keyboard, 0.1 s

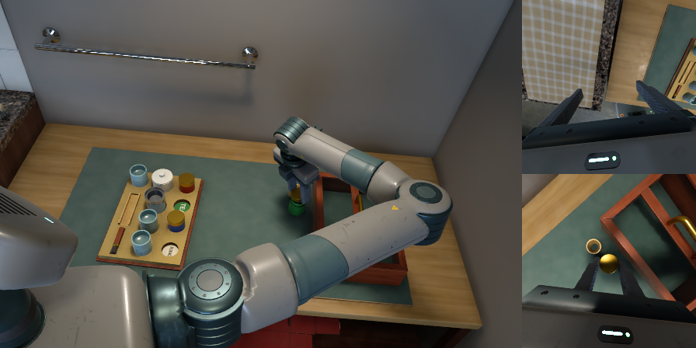R 179 929 803, 20 97 16, 62 0 -79, 45. L -677 735 720, 0 100 0, 96 0 27, 128. Base. Camera 1015, 6 73 68, 100 -8 0

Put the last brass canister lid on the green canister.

R> f5 x10
